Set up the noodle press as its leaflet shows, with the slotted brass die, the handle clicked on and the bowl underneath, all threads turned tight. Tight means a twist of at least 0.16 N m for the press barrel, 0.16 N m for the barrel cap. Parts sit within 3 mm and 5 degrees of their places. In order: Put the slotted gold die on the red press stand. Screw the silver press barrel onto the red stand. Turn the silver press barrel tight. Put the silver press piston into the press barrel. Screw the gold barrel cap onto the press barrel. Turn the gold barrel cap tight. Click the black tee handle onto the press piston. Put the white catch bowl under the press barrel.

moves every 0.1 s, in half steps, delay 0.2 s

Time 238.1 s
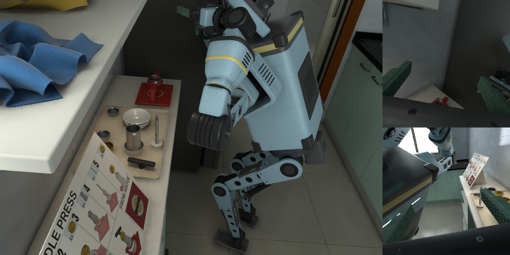C538 R535624570498507400401488501110e564691637 L510580511442508581582506558110e523628413

hold
B500501501
B499505505
B497509509
B496514514
B495519518
B493523522
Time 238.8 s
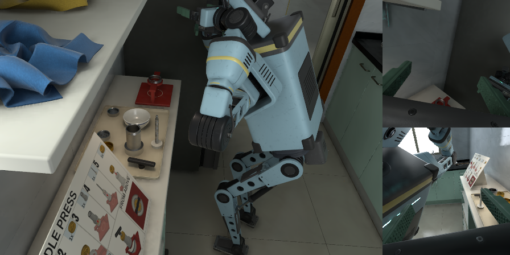C538 R533624566500506400401488499110e561691632 L510580507441508580580506559110e526628407

B492526525
B491529528
B491532531
B490534533
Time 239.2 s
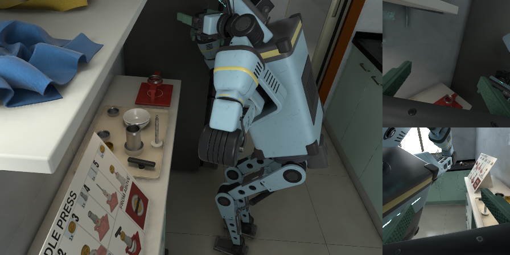C538 R530624550507507400401488492110e552691617 L511580490435508576576506565110e534628390

B489535535
B489536536
B489537536
B489537536
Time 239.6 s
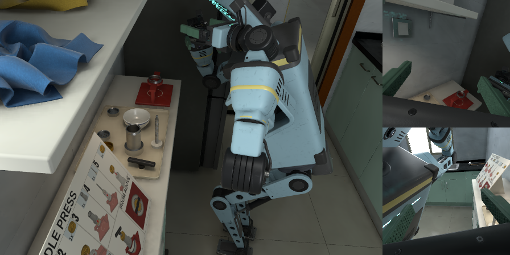C538 R526624527517507402402488482110e541691595 L513580465428508569569506572110e547628368

B489536536
B489535534
B490533532
B491530529
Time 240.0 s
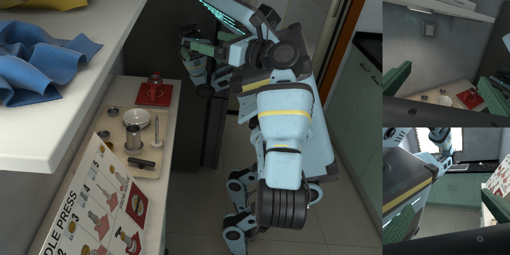C538 R525624502528507404405488472110e533691572 L519580438421508560561506579110e563628346

B492527527
B493523523
B495519519
B496516515
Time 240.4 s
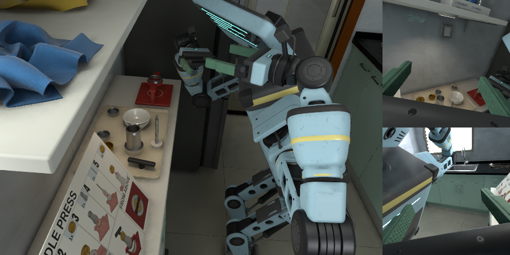C538 R526624482536507407408488463110e528691553 L525580418416508553554506584110e576628331

B497512511
B498507507
hold
hold
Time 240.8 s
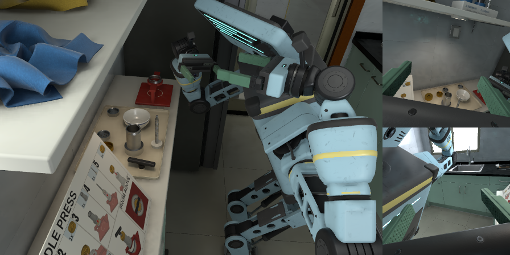C538 R527624472540507409409488460110e526691545 L529580408413507550550506586110e582628325

hold
hold
hold
hold
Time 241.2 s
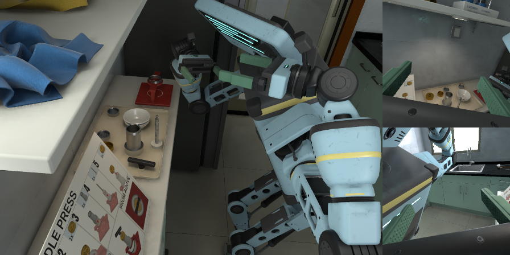C538 R527624472540507409409488459110e526691545 L529580409413508549550506587110e582628325

hold
hold
E489497
E465490
E432481
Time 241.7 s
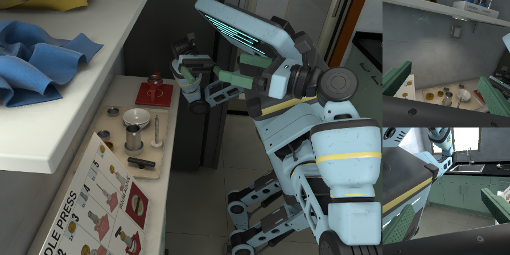C538 R527624472540507409409488459110e526691545 L529580408413508549550506587110e582628325

E399471
E374464
E361460
E361461
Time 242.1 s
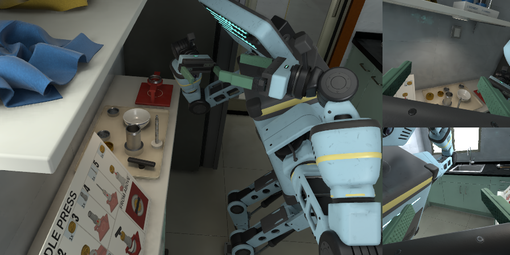C538 R527624472540507409409488459110e526691545 L529580408413508549550506587110e582628325

E376465
E403473
E439483
hold
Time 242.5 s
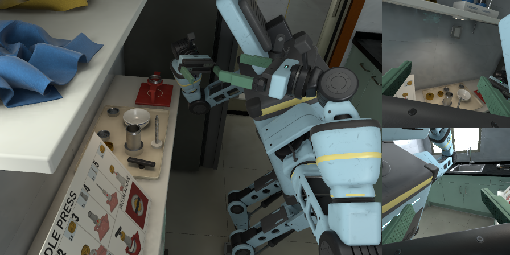C538 R527624472540507409409488459110e526691545 L529580408413508549550506587110e582628325

hold
hold
hold
hold
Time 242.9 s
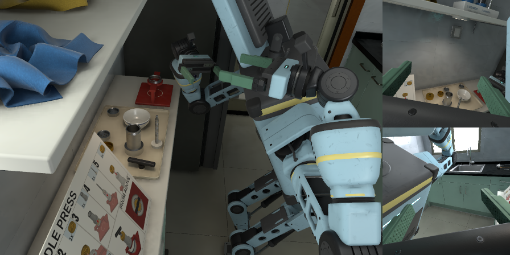C538 R527624472540507409409488459110e526691545 L529580408413508549550506587110e582628325

hold
R490500498500502500460
R478500495500506500460
R458502491501512502463
R439506486503518501500
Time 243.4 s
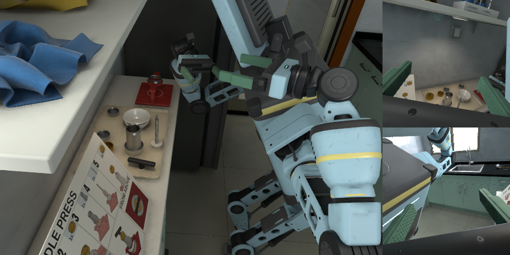C538 R525624471538507408409488461090e526691545 L529580408413508549550506587110e582628325

R416510486504522500500
R400512484505526502500
R392518486507528501500
R393522488509528500500e487482500
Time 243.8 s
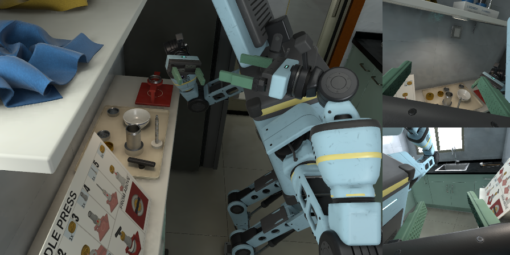C538 R507626468523510403404487476068e523688547 L529580408413508549550506587110e582628325

R394528489513528499500e487482500
R395534491514528498500e487480501
R395540496516528497500e488480503
R398546499518526496500
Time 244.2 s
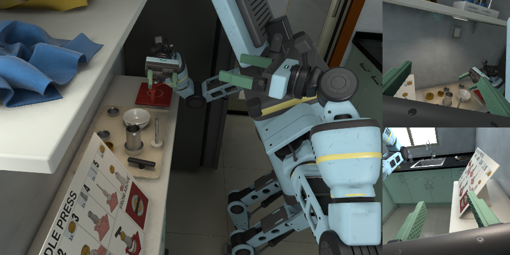C538 R484632466504518402401490495068e521683547 L529580408413508549550506587110e583628325

R403554501520526495500
R406560502523524494500
R411568503525522493500
R417574505529522491500
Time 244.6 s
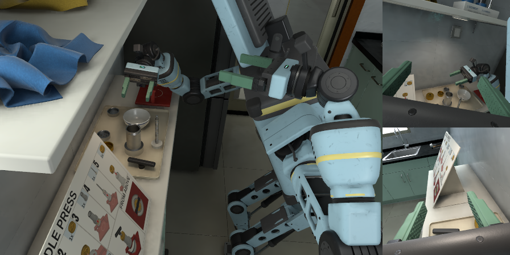C538 R463643465487533406401493511068e517678547 L529580408413508549550506587110e582628325

R425582508533520489500
R434588510534516489500
R446596512537514485500e485476478
R456598514539512484500
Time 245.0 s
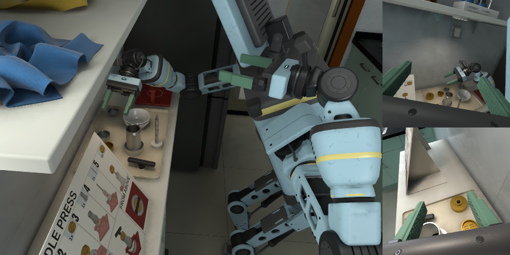C538 R446661467478554419403496524068e514672546 L529580408413508549550506587110e582628325

R471590513537508485500
R483576515534506487500
R492554510524504491500
R496532506515500495500
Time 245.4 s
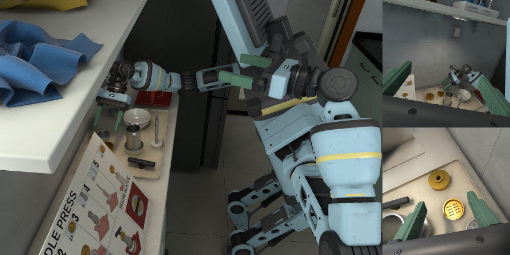C538 R439680470481576438404500529068e511667540 L529580408413508549550506587110e583628325

R499514503507500497500
hold
hold
R501512497
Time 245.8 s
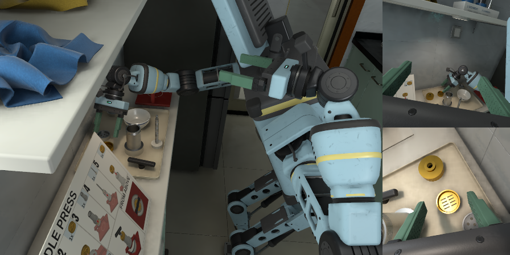C538 R438685470483581444405500530068e511665539 L529580408413508549550506587110e583628325

R501526493
R499540489
R499546487
R498542490
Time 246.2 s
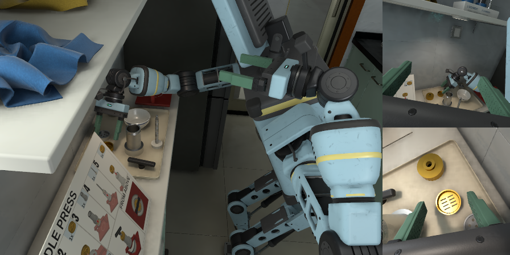C538 R438690469483581444405500530068e511667538 L529580408413508549550506587110e583628325

R498532490
R497522493
R498512496
hold
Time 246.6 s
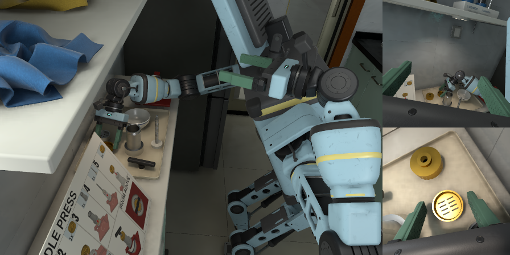C538 R438697467483581444405500530068e512670536 L529580408413508549550506587110e583628325

hold
R500500500500500500472
hold
hold
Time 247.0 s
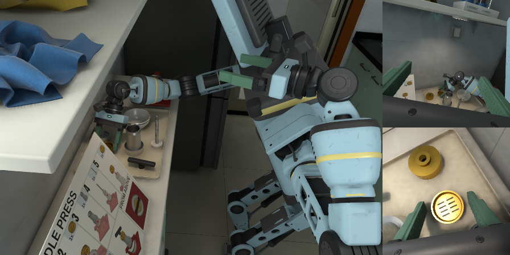C538 R438697467483581444405500530064e512670536 L529580408413508549550506587110e583628325

hold
hold
hold
R501484502
R503468507500504500500
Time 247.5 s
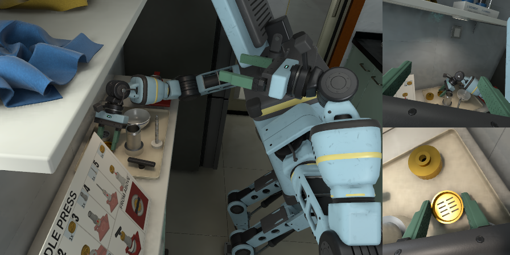C538 R438698467483581444405500530050e512670536 L529580408413508549550506587110e583628325

R511454528501514502500e505506531
R522452552500524500500
R528456571500532500500
R533462577500536500500
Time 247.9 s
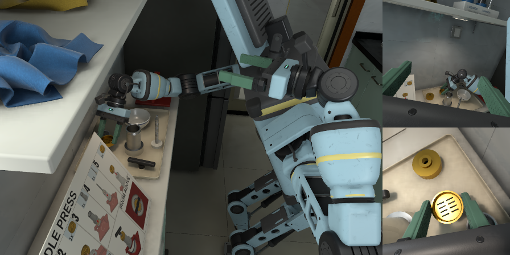C538 R440689473477581446408500539050e513671543 L529580408413507549550506587110e582628325

R534464579499538498500
R534464579499538498500
R535464581502538499500e525512554
R535464581502538499500
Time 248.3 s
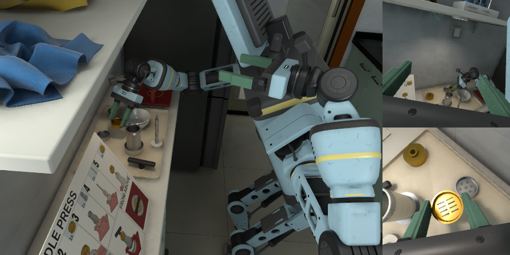C538 R447681490463581454422500563050e519675558 L529580408413507549550506586110e582628325

R535468581499538498500
R534472583500538500500
R538476586500538500500
R538478586501538497500
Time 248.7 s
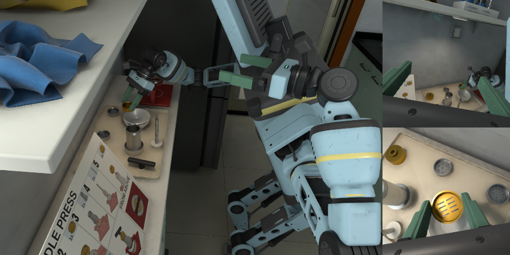C538 R455674508451581467443500582050e525676570 L529580408413507549550506586110e582628325

R538482586501538497500e534482564
R538488586500538500500e541476569
R540490587500538500500e547468573
R541494589500538500500e550472565
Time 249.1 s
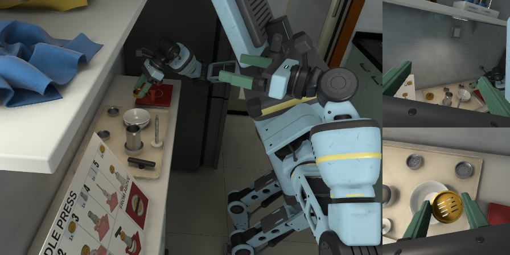C538 R463670526444581482469500595050e532674583 L529580408413507549550506586110e582628325

R541496589502538499500e553470563
R543500588501538497500e557464562
R543500588499538498500
R543500588500536500500
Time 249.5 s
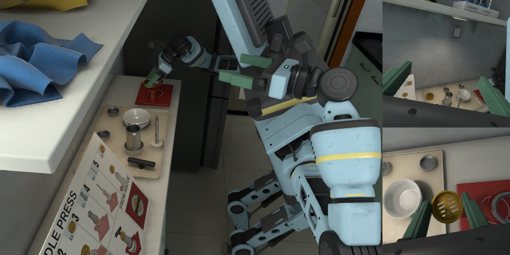C538 R472669546441581499498500600050e544666598 L529580408413507549550506586110e582628325

R540500581500534500500
R534500570502530499500
R525502550502522499500
R514500531500514500500
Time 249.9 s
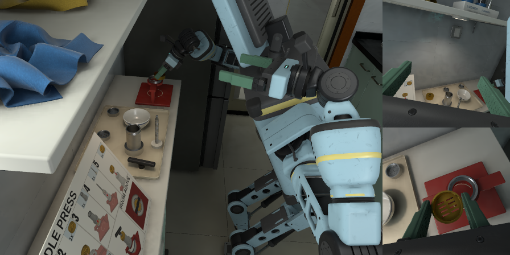C538 R481669563443581513523500597050e557662606 L529580409413507549550506586110e582628325

R507500515
hold
hold
hold
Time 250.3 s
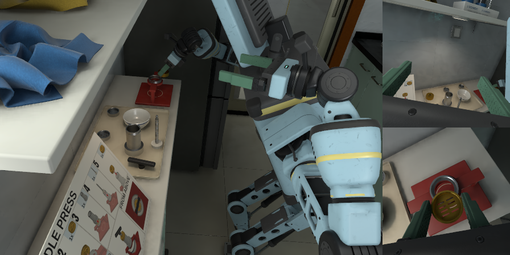C538 R483669568444581517529500596050e560661608 L529580408413508549550506587110e582628325

R486504502
R472512506
R459516508500498500500
R457518507
R469516505501498502500
